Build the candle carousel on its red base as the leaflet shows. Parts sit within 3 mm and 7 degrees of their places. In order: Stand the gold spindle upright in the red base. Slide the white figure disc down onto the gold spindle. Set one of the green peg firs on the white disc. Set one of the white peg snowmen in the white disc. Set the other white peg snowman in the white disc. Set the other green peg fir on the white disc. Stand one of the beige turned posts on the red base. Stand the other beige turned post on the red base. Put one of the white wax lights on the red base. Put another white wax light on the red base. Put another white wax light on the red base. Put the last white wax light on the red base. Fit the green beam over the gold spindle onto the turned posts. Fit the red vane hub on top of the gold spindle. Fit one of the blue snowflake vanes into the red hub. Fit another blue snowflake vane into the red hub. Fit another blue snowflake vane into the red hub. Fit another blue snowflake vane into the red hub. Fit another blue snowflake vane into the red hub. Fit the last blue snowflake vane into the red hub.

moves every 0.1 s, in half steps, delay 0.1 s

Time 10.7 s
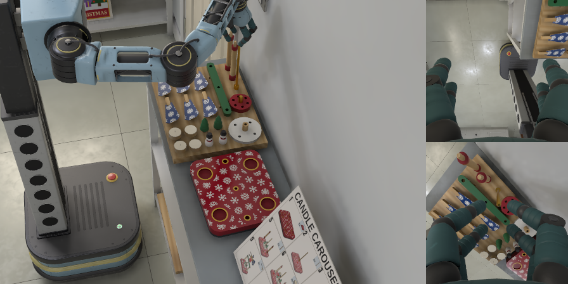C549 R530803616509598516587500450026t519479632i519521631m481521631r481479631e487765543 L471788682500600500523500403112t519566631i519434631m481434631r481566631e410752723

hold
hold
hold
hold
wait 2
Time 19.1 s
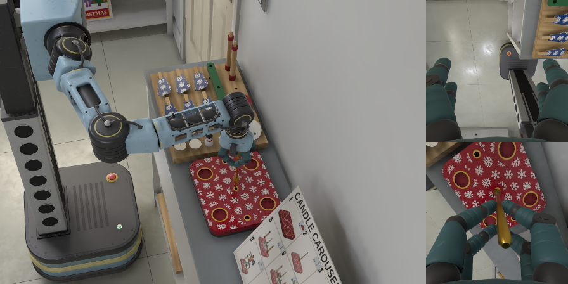C549 R527819512506599515597498476002t519494631i519512632m481505631r481494631e450768483 L471788681500600500523500403112t519566631i519434631m481434631r481566631e410752723

R501512502
R498512501
R497512500
R497512500
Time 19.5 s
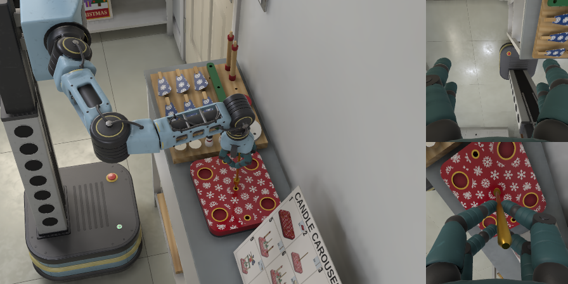C549 R528821512506599515597498476002t519494631i519512632m481505631r481494631e451768483 L471788681500600500523500403112t519566631i519434631m481434631r481566631e410752723

R497512500
R497512500
R498512501
R498512501
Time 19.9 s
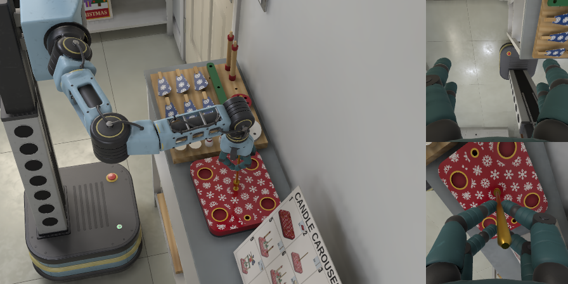C549 R527823512506599515597498476002t519494631i519512632m481505631r481494631e450768483 L471788681500600500523500403112t519566631i519434631m481434631r481566631e410752723

R498512501
R497512500
R497512500
R496510501
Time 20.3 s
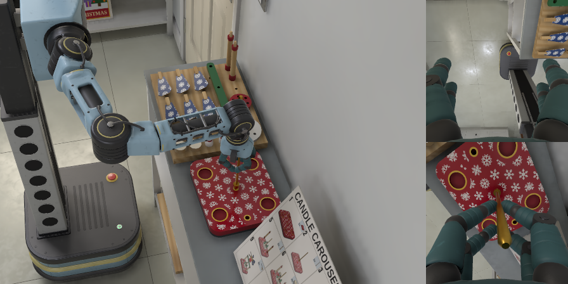C549 R528826512506599515597498476002t519494631i519512632m481505631r481494631e450769483 L471788681500600500523500403112t519566631i519434631m481434631r481566631e410752723

hold
hold
hold
Rt500508497i500486494m500489495r500511495
Rt500503499i500495498m500496498r500504498
